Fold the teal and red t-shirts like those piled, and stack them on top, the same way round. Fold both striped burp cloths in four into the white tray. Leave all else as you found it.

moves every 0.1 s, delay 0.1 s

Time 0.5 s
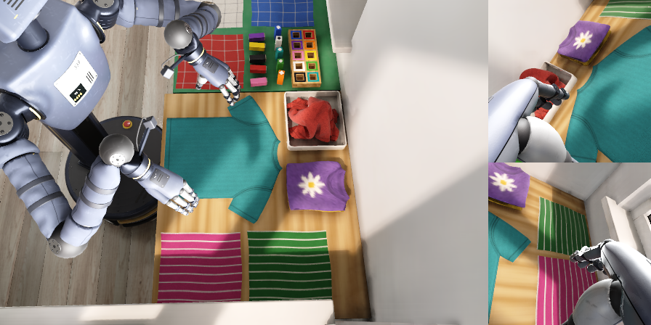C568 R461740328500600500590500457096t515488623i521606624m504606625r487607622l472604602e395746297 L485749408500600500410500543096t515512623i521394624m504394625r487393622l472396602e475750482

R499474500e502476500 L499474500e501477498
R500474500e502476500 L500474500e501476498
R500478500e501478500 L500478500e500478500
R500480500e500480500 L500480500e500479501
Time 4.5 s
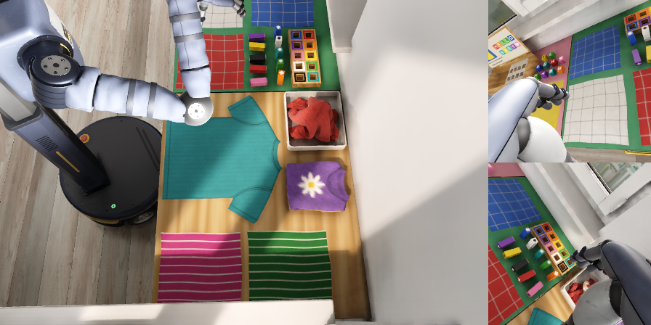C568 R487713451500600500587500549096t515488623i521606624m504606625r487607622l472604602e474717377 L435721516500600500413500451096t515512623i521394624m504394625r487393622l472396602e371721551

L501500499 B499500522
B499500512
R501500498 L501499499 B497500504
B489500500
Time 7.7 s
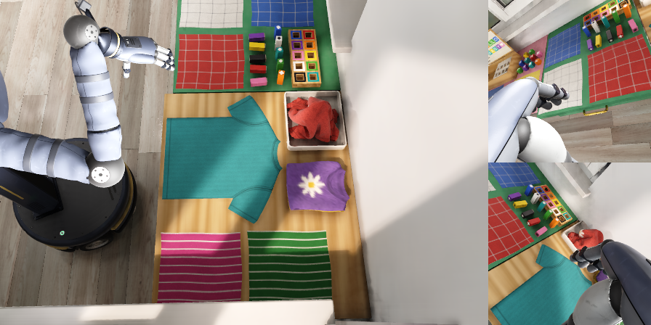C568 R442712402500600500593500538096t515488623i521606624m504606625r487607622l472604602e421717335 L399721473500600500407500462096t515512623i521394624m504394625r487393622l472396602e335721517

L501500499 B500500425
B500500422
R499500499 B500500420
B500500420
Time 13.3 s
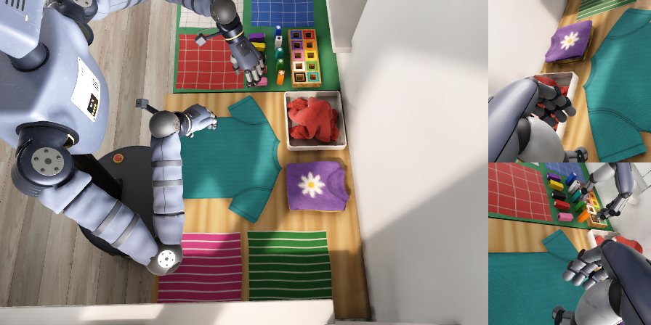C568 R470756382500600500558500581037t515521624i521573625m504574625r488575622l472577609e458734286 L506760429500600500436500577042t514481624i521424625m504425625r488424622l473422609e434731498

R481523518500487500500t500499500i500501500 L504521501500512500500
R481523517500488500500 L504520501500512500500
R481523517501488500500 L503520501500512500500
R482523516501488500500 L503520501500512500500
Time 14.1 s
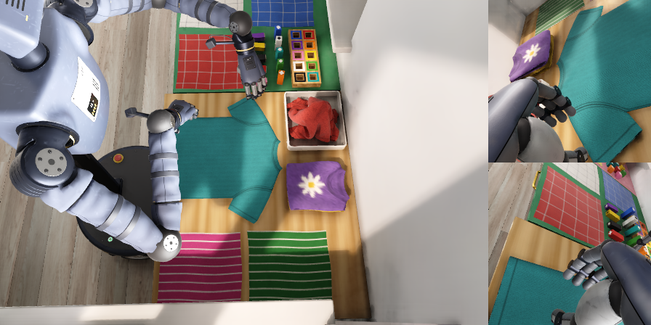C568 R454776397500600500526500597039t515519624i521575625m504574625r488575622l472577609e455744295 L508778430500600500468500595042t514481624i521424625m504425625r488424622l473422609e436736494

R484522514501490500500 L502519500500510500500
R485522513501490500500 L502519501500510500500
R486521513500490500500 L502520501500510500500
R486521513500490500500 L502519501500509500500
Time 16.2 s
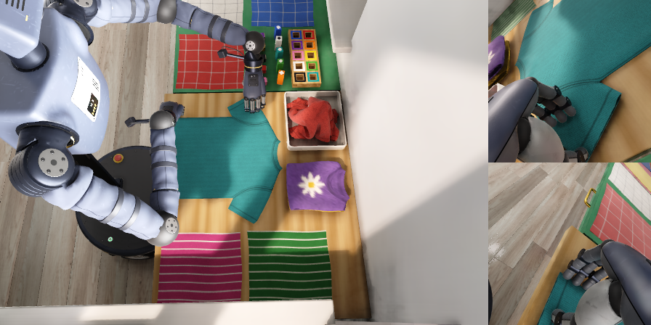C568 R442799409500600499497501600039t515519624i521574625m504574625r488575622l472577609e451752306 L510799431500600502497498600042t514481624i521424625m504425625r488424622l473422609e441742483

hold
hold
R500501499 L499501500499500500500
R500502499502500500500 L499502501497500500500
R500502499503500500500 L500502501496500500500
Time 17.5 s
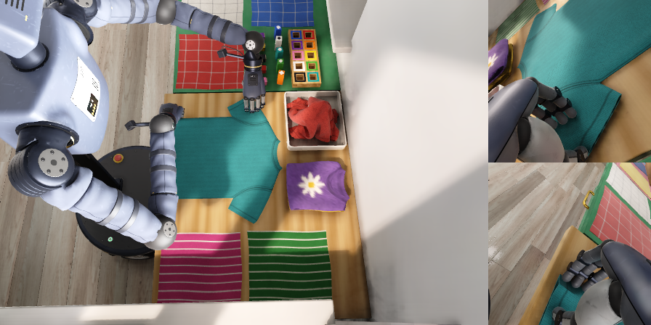C568 R442800408501600502497498600032t515522624i521570626m504570625r488571622l472573609e450753303 L510800430500600498497502600036t515479624i521428625m504429625r488428622l472426609e440743483

R500502497t500503500m500495500r500495500l500495500 L501501497i500504500m500505500r500505500l500505500
R500502497t500503500i500494500m500495500r500495500l500495500e502497496 L500501497t500497500i500504500m500505500r500505500l500505500
R500502496t500503501i500494500m500495500r500495500l500495500e502497496 L500501496t500496500i500504500m500505500r500505500l500505500
R501501496t501503501i500494500m500495500r500495500l500495500 L500501496i500504500m500505500r500505500l500505500
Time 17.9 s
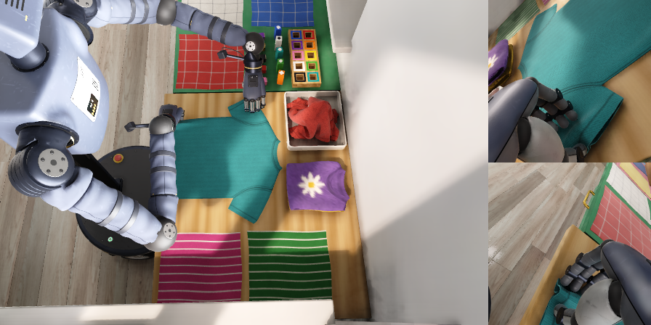C568 R442800407501600502497498600022t514526624i521563626m504564625r488565622l472567609e450752302 L510800429500600498497502600028t515477624i521433625m504434625r488434622l472433609e441743483

R501501496t500503501i500494500m500495500r500495500l500495500 L500501496t500496500i500505500m500505500r500505500l500505500
R501502497t500504500i500494500m500495500r500494500l500495500 L500501496t500496500i500505500m500505500r500505500l500505500
R500502497t500505500i500494500m500495500r500494500l500495500 L500501497t500495500i500505500m500505500r500505500l500505500
R500502497t500505500i500493500m500495500r500494500l500495500 L500501497t500495500i500505500m500505500r500505500l500505500
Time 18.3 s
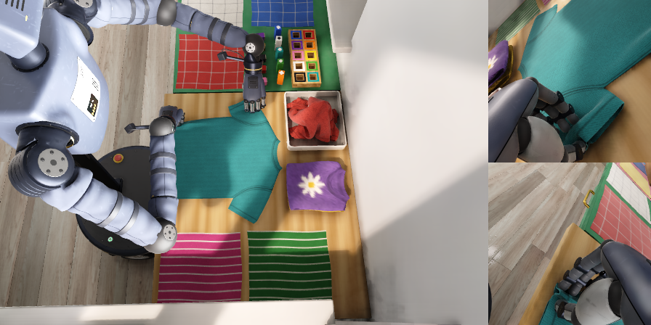C568 R442800405501600502497498600010t515532624i521556626m504558625r488558622l472560609e451751301 L510800427500600498497502600018t515473624i521438625m504441625r488441622l472439609e441743482

Rt500505500i500493499m500495500r500494500l500495500 Lt500495500i500505500m500505500r500505500l500505500
Rt500505500i500493498m500495500r500494500l500495500 Lt500495500i500505500m500505500r500505500l500505500
Rt500506500m500494500r500494499l501495500 Lt500495500i500505500m500505500r500506500l500505500
Rt500502499m500494499r500495499l501495500 Lt500495500i500506500m500506500r500506500l501505500
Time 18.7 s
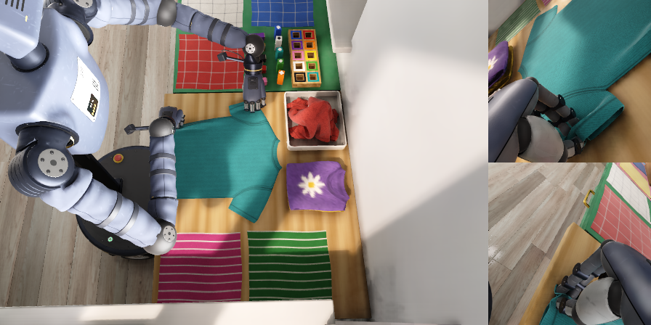C568 R442800405500600502497498600001t515535625i521550626m504553626r487551622l472554609e451751300 L510800427500600498497502600007t515467624i521444626m504447626r488447622l472446609e441744482

Rt501510497i499495498m500497498l500496500 Lt500495500i500506499m500506499r500505500l501505500
Rt503523491i498488495m501494496l500497500 Lt500494500i500507499
R501502499t504534485i498482492m501491495 Lt500493499
Rt505536483i498480491m501490495 Lt501491497m500504498
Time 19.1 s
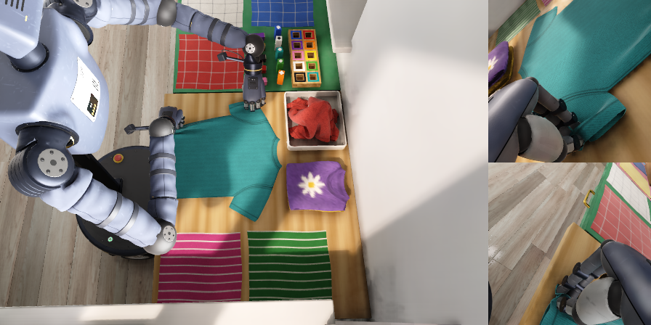C568 R442800405501600502497498600000t514536625i520550625m504551626r487547621l472549609e451751300 L510799427500600498497502600000t515465625i521449626m504450626r488453622l473451609e441744482

Lt502478492i498511496m501508497
Lt504468485i498517492m501511494
Lt504466483i498519491m501511494
Lt505466483i499520491
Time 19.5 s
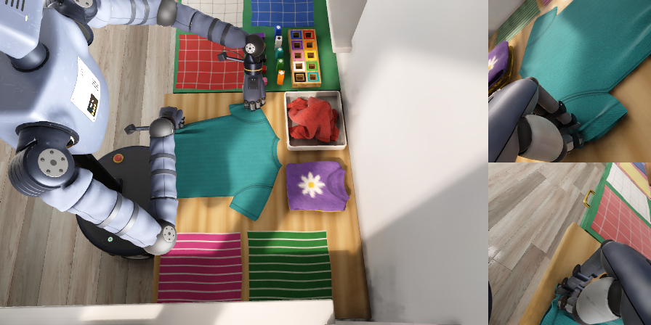C568 R442800405501600502497498600000t513537625i521549625m505551626r487547621l472549609e451751300 L510800427500600498497502600000t514462625i520449626m503453625r488453622l473451609e441744482

hold
hold
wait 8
R500501499501500501500 L500497497
R500499499 L500492495501500500500
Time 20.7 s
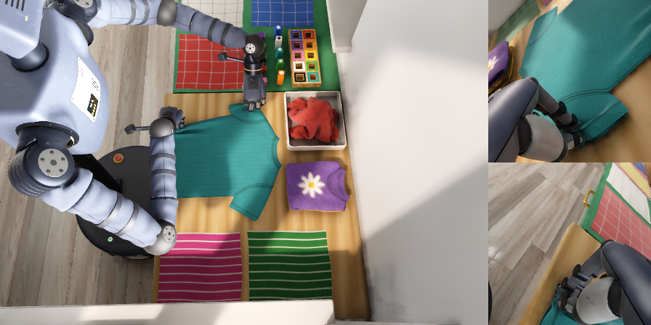C568 R442800405501600502497498600000t513537625i521549625m505551626r487547621l472549609e451751300 L510800427500600498497502600000t516462625i521449626m507451626r488453622l473451609e441744482

R500498499501500500500 L500488493502500500500
R500497499502500500500 L500487492502500500500
R500496498503500500500 L500488490502500500500
R500496498503500500500 L500488489503500500500
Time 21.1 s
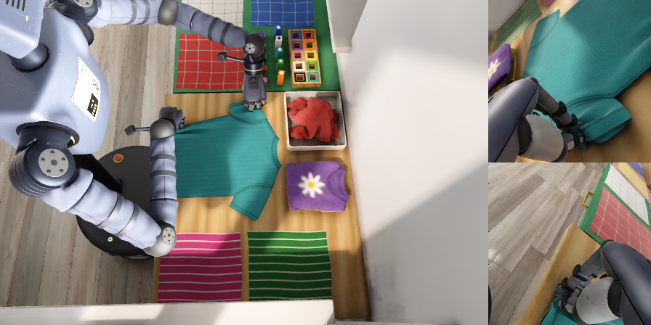C568 R442799404500600504497496600000t513538625i521549625m505551626r487547621l472549609e450751299 L510795424500600500497500600000t516462625i521449626m507451626r488453622l473451609e442742482

R500496498503500500500 L501488488504500500500
R500497498503500500500 L501488488504500500500
R500496497503500500500 L500487486504500500500
R500495497503500500500 L500486484504500500500
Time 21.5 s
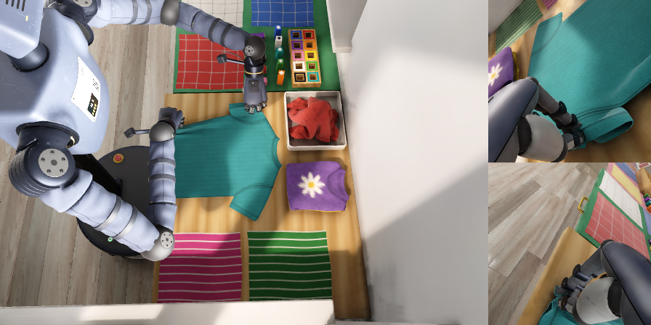C568 R442797404500600509497491600000t513538625i521549625m505551626r487547621l472549609e449750296 L511790420500600505496495600000t516462625i521449626m507451626r488453622l473451609e445741480

R500495496504500500500 L500486482505500500500
R500496495505500500500 L500485480506500500500e515491490
R500496495506500500500 L500486478507500500500
R500496495506500500500 L501487478507500500500
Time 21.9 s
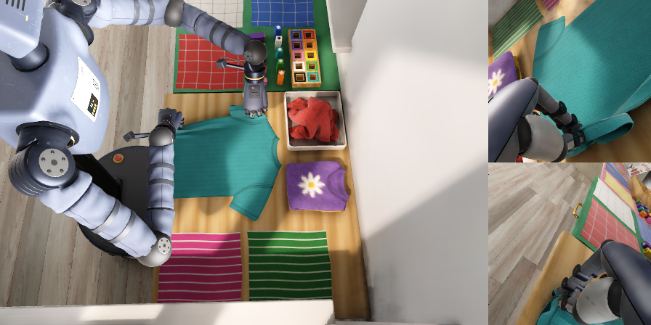C568 R442795402500599514497486599000t513538625i521549625m505551626r487547621l472549609e448749292 L511784412500599513497487599000t516462625i521449626m507451626r488453622l473451609e450738477

R500497495506500500500 L500490478507500501500
R500498495506500500500 L500494480507500500500
R500500495506500501500 L500499480507500500500
R500501495507500501500 L501503480507500500500
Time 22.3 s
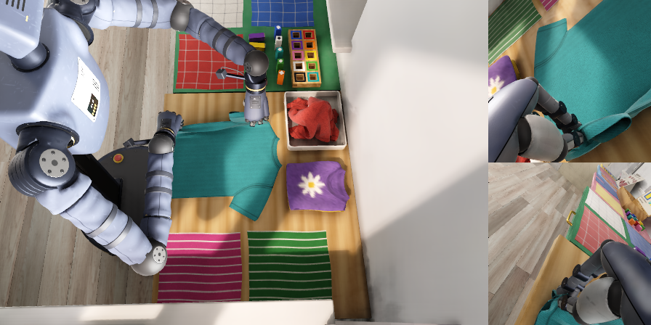C568 R442794400500597523497477597000t513538625i521549625m505551626r487547621l472549609e445748286 L511780403500597523497477597000t516462625i521449626m507451626r488453622l473451609e457735469

R500501494507500500500 L501507480507500500500
R500501494507500500500 L500509480507500500500
R499501494507500500500 L499511480507500500500
R500501495507500500500 L500512481506500500500
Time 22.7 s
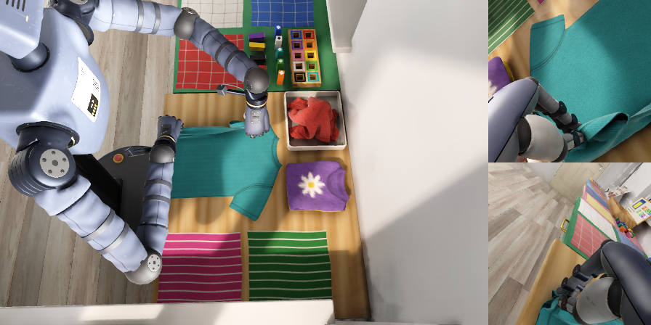C568 R442794398499594533497467594000t513538625i521549625m505551626r487547621l472549609e443746281 L512782395499594533497467594000t516462625i521449626m507451626r488453622l473451609e462735460

R500501495506500500500 L501512483505500500500
R500502495505500501500 L500512485505500500500
R500502495505500501500 L500510486505500500500
R500502496504500500500 L500510488504500500500
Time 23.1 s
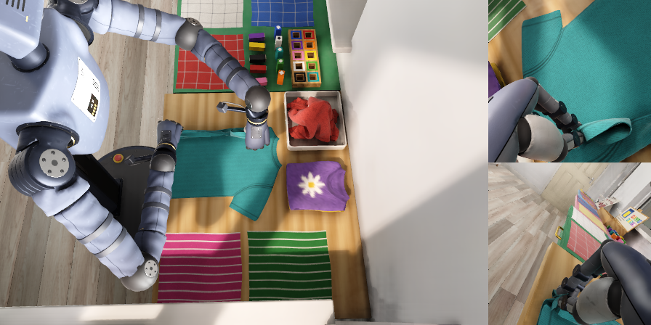C568 R442794396498591542497458591000t513538625i521549625m505551626r487547621l472549609e442744277 L512787388498591541497459591000t516462625i521449626m507451626r488453622l473451609e464735450

R500502496503500500500 L500509489503500500500
R500502496503500500500 L500509490503500500500
R500502496503500500500 L500509490503501499500
R500503496503500500500 L500509491503500499500
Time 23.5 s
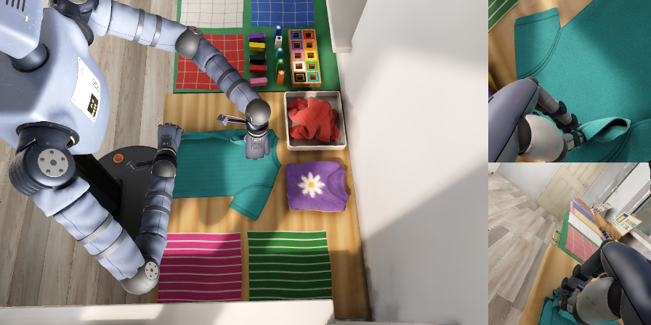C568 R442795395498589546497454588000t513538625i521549625m505551626r487547621l472549609e443741275 L512792383498588547497453588000t516462625i521449626m507451626r488453622l473451609e465734443

R500503497502500500500 L500509492502500500500
R501503497502500500500 L500509493501500500500
R500502498
L500502499
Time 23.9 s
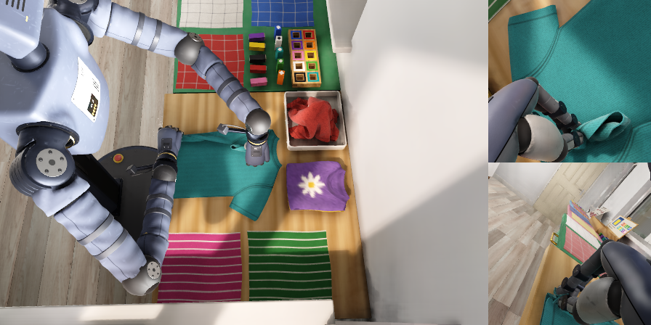C568 R442796393498587550497450587000t513538625i521549625m505551626r487547621l472549609e445738275 L512795380498587550497450587000t516462625i521449626m507451626r488453622l473451609e465735437

hold
hold
hold
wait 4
L499500500501500500500
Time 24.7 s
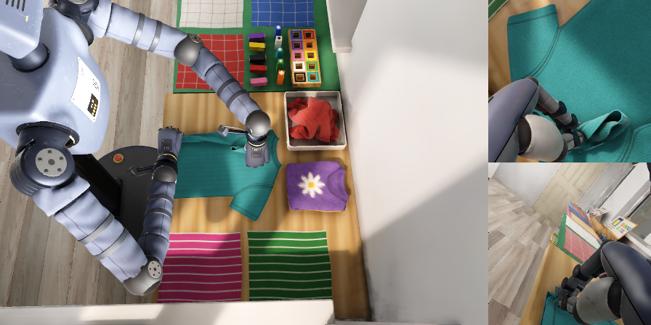C568 R442796393498587550497450587000t513538625i521549625m505551626r487547621l472549609e446738275 L512796380499587549497451587000t516462625i521449626m507451626r488453622l473451609e465735437

hold
hold
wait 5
R500499500499500500500t506533484i498482492 L500499499498500500500t503467484i498519491
R500499499497500500500t504522490i499492496m499498497r499507501l499506501 L500498498497500500500t501478490i499510495m497503496r499494500l498494501
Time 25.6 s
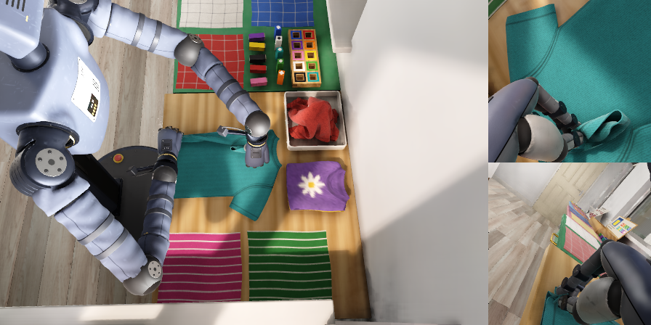C568 R442796393498587550497450587000t513538625i521549625m505551626r487547621l472549609e446738275 L512796380499586550497450586000t516462625i521449626m507451626r488453622l473451609e465735437

R499499499497500500500t503500498i500509500m499510499r499517501l498515501 L500498498497500500500t499500498i500493500m497489500r499485501l498485501
R500498499497500500500t502485500i500520501m499515500r500523500l500521500 L500498498497500500500t499515500i500483500m499476502r500477500l499479500
R500498499497500500500t502481501i500522500m500518500r500518500 L500498498497500500500t499520501i499481500m499479501r500483500
R500498500497500500500t501483501m500513500r501509500l501507499 L500498498497500500500i500485499m500488499r501492499
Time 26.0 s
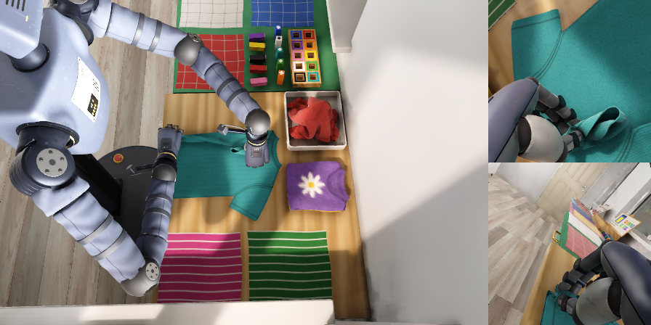C568 R442796393498589546497454588007t515536623i521558625m504560625r487563622l471563610e444739274 L512795379499589546497454589008t516464623i521441626m504440626r487438623l471437610e465735438

R500498500497500500500t500493500i500506499r501504500l501506499 L500498498497500500500t500506500i500494499r501495499l501494499
R500498500497500500500t500499500m500502500 L500498498497500500500t500501500
R500498499497500499500 L500498498497500500500l501497500
R500498499497500499500 L500498498497500500500
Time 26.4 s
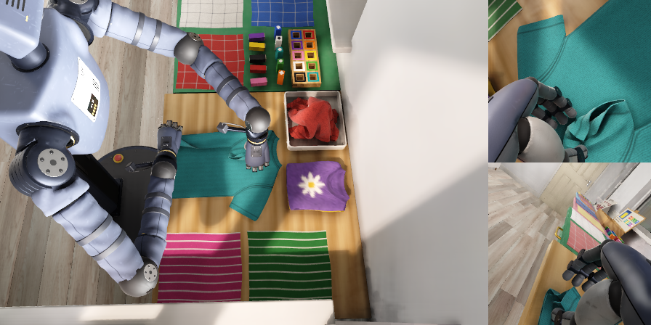C568 R442795392498591542497458591037t515520624i521573625m504573625r488573622l473574609e443740274 L512795377499591542497458591036t515479624i521427625m504428625r488428621l472426609e464736439

R500499499496500500500 L500499498497500500500
R500499500497500500500 L500499498497500500500
hold
hold
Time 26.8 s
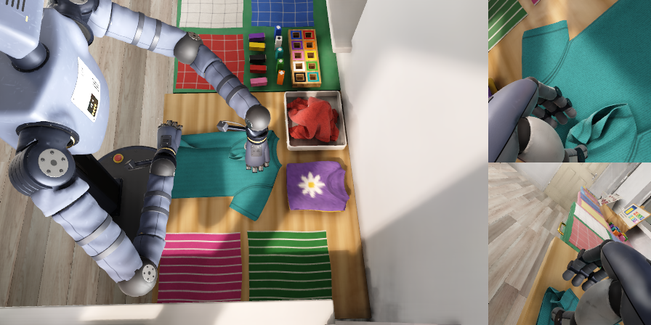C568 R442795392499593538497462592036t515521624i521573625m504573625r488573622l473575609e442741274 L512794376499592538497462592036t515479624i521427625m504428625r488427621l472425609e464737440

hold
R499499502494500500500t500493500i500507500m500507500r500507500l500506500 L500499503494500500500t500507500i500493500m500493500r500493500l500493500
R499499505488500500500 L500499507489500499500
R500498508487500500500l500506500 L500500510487500499500
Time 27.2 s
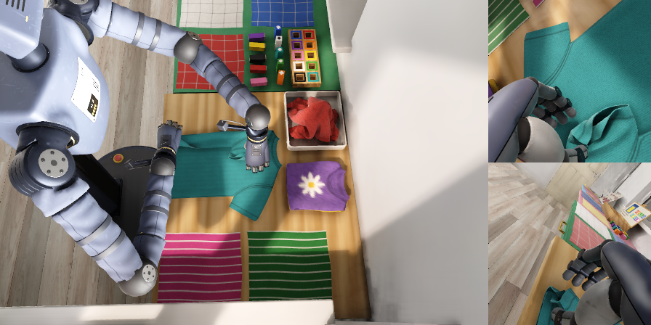C568 R442795392499594535497465594039t515520624i521574625m504574625r488575622l473576609e442742275 L512794376499594535497465594040t515480624i521426625m504426625r488425621l472423610e463737442

R500498507487500500500 L500499509486500500500
R501499505487500499500 L500500506487500500500
R500499504487500499500 L500500505487500500500
R500499503487500499500 L500500504488500500500
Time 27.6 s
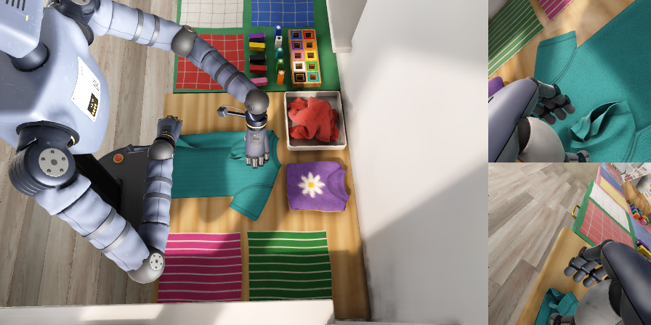C568 R442794394499599516497484599050t515514624i521579625m504580625r488580622l473582609e446745283 L512794379500599516496484599050t515486624i521421625m504421625r488420621l472418609e459742451

R500499503487500500500 L500500504488500500500
R500500503487500500500 L499501503487500500500e490508512
R499501503486500500500 L500502503486500500500
R499502503486500499500 L500502502485500499500
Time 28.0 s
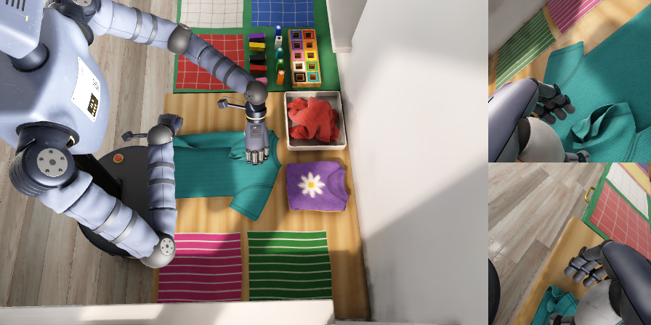C568 R442794395500600497497503600050t515514624i521579625m504580625r488580622l473582609e452746293 L512794380500600497496503600050t515486624i521421625m504421625r488420621l472418609e454746456

R500502502486500499500 L500503502486500499500
R500502501489500500500 L499504501489500500500
R500502500493500500500 L500503499493500500500
R500502497496500500500 L500502496496500500500
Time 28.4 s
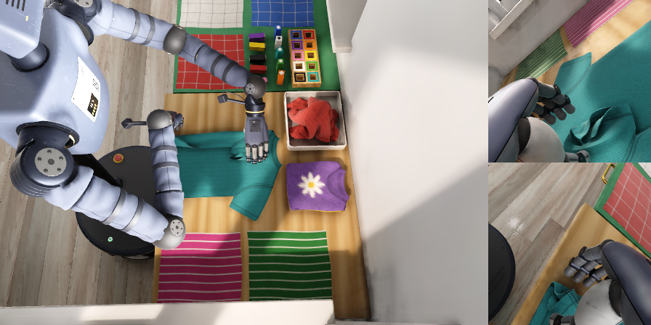C568 R442795395501597477497523597050t515514624i521579625m504580625r488580622l473582609e457746303 L512795380501597477497523597050t515486624i521421625m504421625r488420621l472418609e449750459

R500501494 L500501493
R500500490 L500501490
R500500487 L500500487
R500500485 L500500484
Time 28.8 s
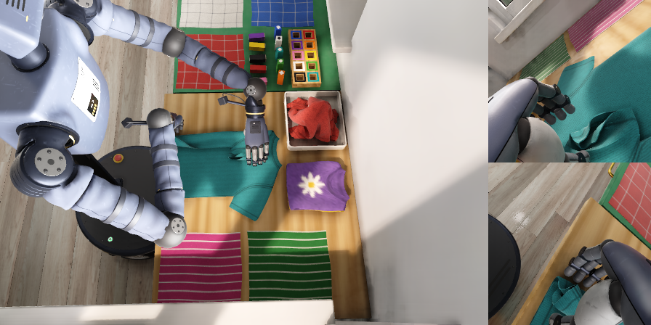C568 R442796392501597474497526596050t515514624i521579625m504580625r488580622l473582609e457746303 L512796377501596474497526596050t515486624i521421625m504421625r488420621l472418609e449751457

R500500484 L500500483
R500501483 L500501484
R500500484 L500500484
R500500486 L500500484
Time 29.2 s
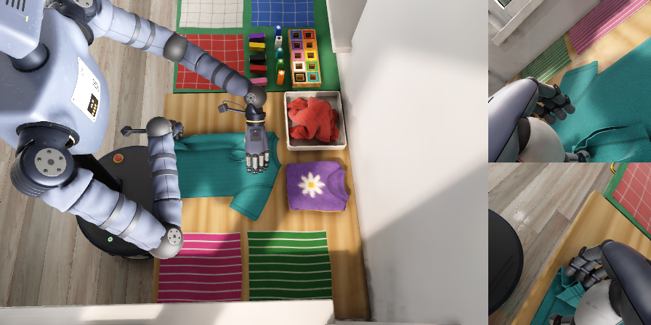C568 R442796385501597474497526597050t515514624i521579625m504580625r488580622l473582609e456744296 L512796370501596474497526596050t515486624i521421625m504421625r488420621l472418609e450751452

R501500487 L500500484
R500500486 L501500484
R500500486 L501499483
R500500487 L500499483
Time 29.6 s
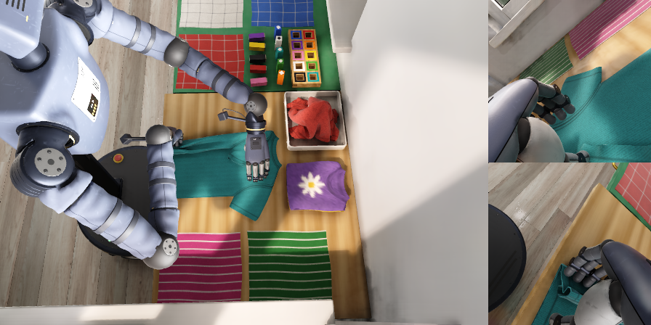C568 R443796379501597474497526597050t515514624i521579625m504580625r488580622l473582609e454742289 L513796363501596474497526596050t515486624i521421625m504421625r488420621l472418609e452751447

R500500488 L499499484
R500500489 L500500488
R500500489 L500500490
R500498490 L500498492501500500500
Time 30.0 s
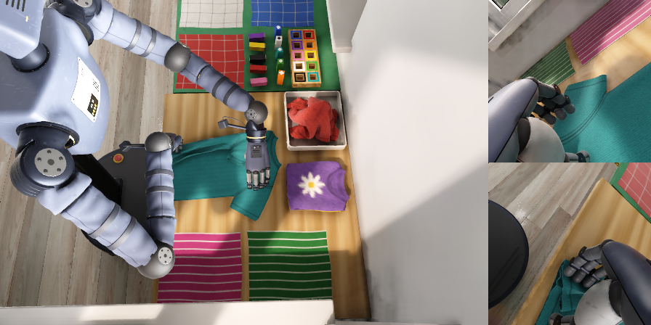C568 R443796374501597474497526597050t515514624i521579625m504580625r488580622l473582609e452740284 L513796357501597474497526596050t515486624i521421625m504421625r488420621l472418609e453750441

R500496491501500500500 L500496493
R500492493502500500500 L500492495502500500500
R500490493502500500500 L500489496502500500500
R501488494503500500500 L500486497503500500500
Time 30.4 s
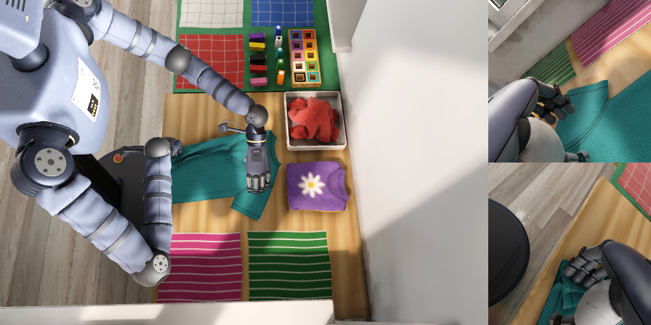C568 R443794370501597476497524597050t515514624i521579625m504580625r488580622l473582609e450738279 L513794354501597476497524597050t515486624i521421625m504421625r488420621l472418609e454749439

R500487495503500500500 L500487498503500500500
R500491497 L500491499
R500497499
L500500500
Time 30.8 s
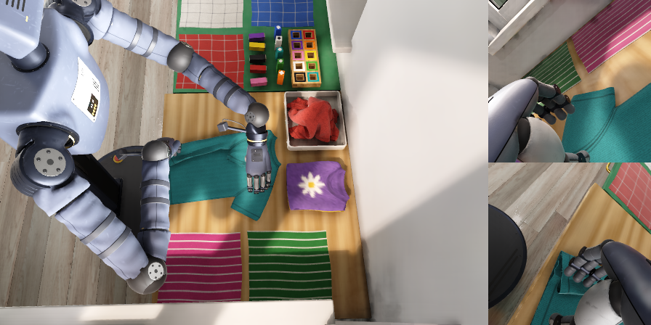C568 R443789368501598479497521598050t515514624i521579625m504580625r488580622l473582609e449735275 L513789353501598479497521598050t515486624i521421625m504421625r488420621l472418609e456747439

hold
R500501500501500500500t500506500i500496500m500496500r500496500l500495500
R503504500505498500500m500495500r500495500
R506508501510497501500t500506500i500495500m500495500r500495500l500495500
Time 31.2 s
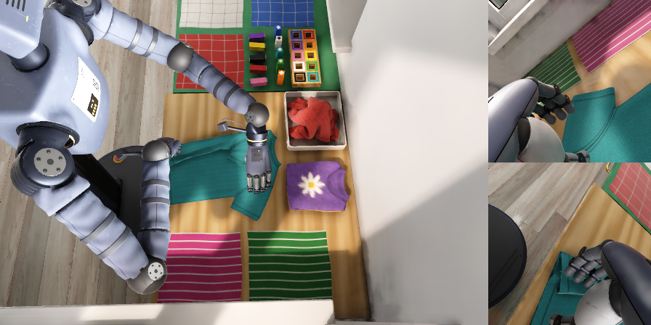C568 R443789368501598480497520598048t515516624i521579625m504579625r488579622l473581609e449735275 L513789353501598479497521598050t515486624i521421625m504421625r488420621l472418609e456747439

R507510501511497501500t500504500i500496500m500495500r500495500l500496500
R506510500510498500500i500496500
R504509500509498500500t500505499i500498500m500499500l500498500
R503509500507499501500t500501500i500498500m500499500
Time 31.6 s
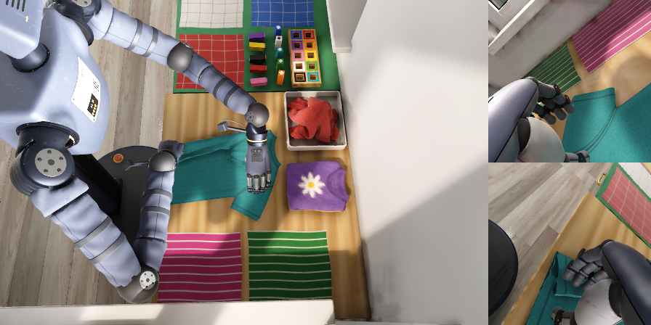C568 R446793369501600494493506600035t515522624i521573625m504572625r488572622l472575609e444734270 L513789353501598479497521598050t515486624i521421625m504421625r488420621l472418609e456747439

R501509500505499500500t500504499m500498500
R500508500503500500500t500498500m500499500
R500507500502500500500
R500507499502500500500
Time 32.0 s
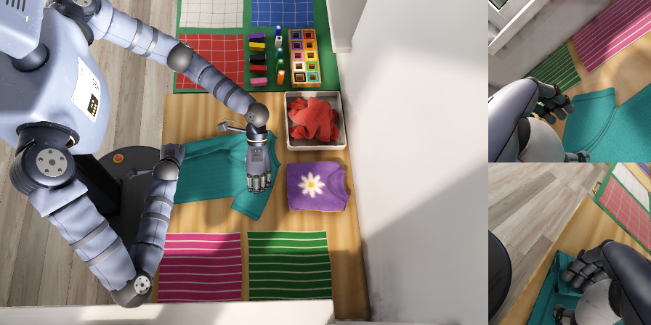C568 R447797369500600502491498600030t515525624i521571625m504571625r488572622l472574609e441734267 L513789353501598479497521598050t515486624i521421625m504421625r488420621l472418609e456747439

R500507499502500500500
R500506500
hold
Ri500501501
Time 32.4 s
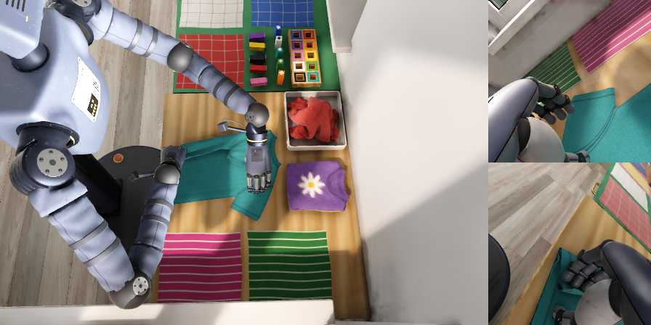C568 R447800369500600504491496600033t515522624i521570625m504571625r488572622l472574609e440734267 L513789353501598479497521598050t515486624i521421625m504421625r488420621l472418609e456747439

Rt500500501
Rm500501501
Rt499495500i500507500m500506500r500505500l500505500
R500502501t499485500i500517500m500517500r500512500l500513500
R500502502t500473499i500528498m500523500r500518500l500517499
R500502503t500471498i500528497m500527498r500516500l501513498
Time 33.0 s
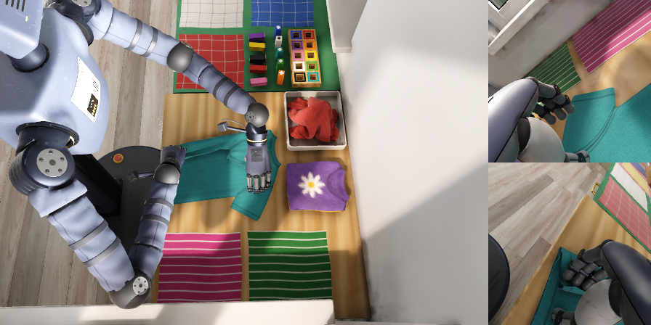C568 R447799370500600504491496600043t515519624i521577626m504577625r488577622l472580609e440734267 L513789353501598479497521598050t515486624i521421625m504421625r488420621l472418609e456747439

R500502503t501475497i499520497m500521498r500511500
R500502503t501484497i500503500m500513498l500504499
R500501503t501498500i500493502m500504500r500500499l499501500
R500500503t500515503i500487503m500493502r500497500
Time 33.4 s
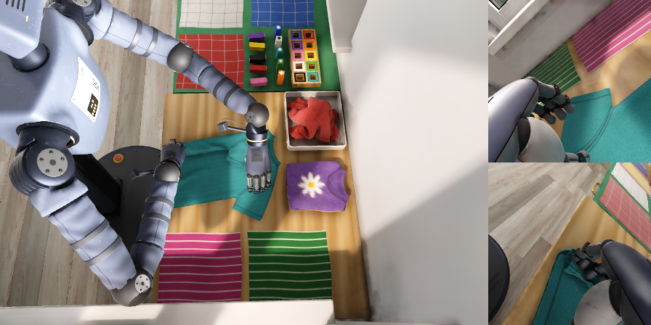C568 R446800371500600504491496600096t515489622i521605623m504605623r488594622l473594607e441735269 L513789353501598479497521598050t515486624i521421625m504421625r488420621l472418609e456747439

R500500503t500528503i500485502m500487502r500498500
R500501503t501537500i500482501m500486501
R499502503t501530499l500499500
R499502504t501518498i500490500m500491500r500494500l500494502
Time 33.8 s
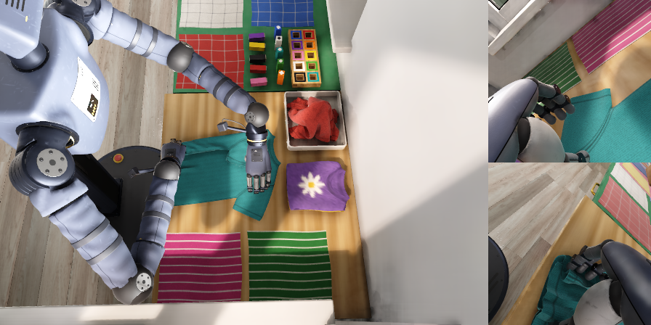C568 R446799372500600504491496600065t515510625i521587626m504594625r488592622l472594608e441736269 L513789353501598479497521598050t515486624i521421625m504421625r488420621l472418609e456747439

R500502504t501508498i500489499m500487500r500485500l500486501
R500502503t500501499m500488500r500484500l500484501
R499502502t500498500i500493499m500491500r500487500l500488500
R499502502m500495500r500492500l500493500
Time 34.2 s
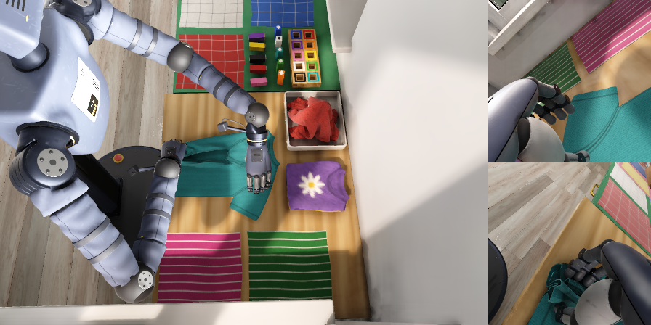C568 R446799374500600504491496600033t516529623i521575625m504581625r488579622l472579609e442737271 L513789353501598479497521598050t515486624i521421625m504421625r488420621l472418609e456747439

R499502503t499497501r500495500
Rt499497501m500497500r500497500l500497500
Rr500498500
Rr500498500l500498500
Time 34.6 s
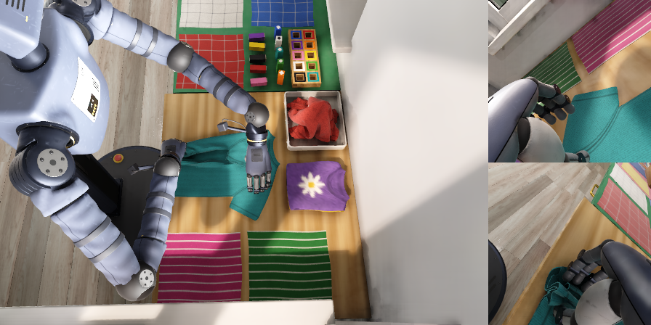C568 R446800375500600504491496600033t515525624i521571625m504576625r488570622l472572609e442738272 L513789353501598479497521598050t515486624i521421625m504421625r488420621l472418609e456747439

hold
Rl500498500
R500501499t500498500r500499500
R500500499
R500499500
R500498500m500499500
